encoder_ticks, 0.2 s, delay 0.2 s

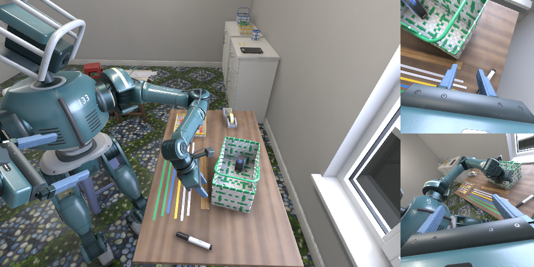R joints 66 31 -25 102 -56 89 -7, 383 -68 440, -27 89 -36, 92 13 -38, 110. L joints 83 44 -85 105 -119 100 108, 507 244 163, 28 33 -90, 76 -65 0, 46. Torso joints 338. Camera 821 -81 770, -56 54 -63, 69 72 1
2795,2401,1767,3208,1409,3062,1972,110,2989,2544,1081,3243,691,3185,3276,46,338

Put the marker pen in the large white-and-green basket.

2781,2405,1768,3215,1406,3059,1964,110,2939,2434,1032,3201,625,3085,3197,46,346
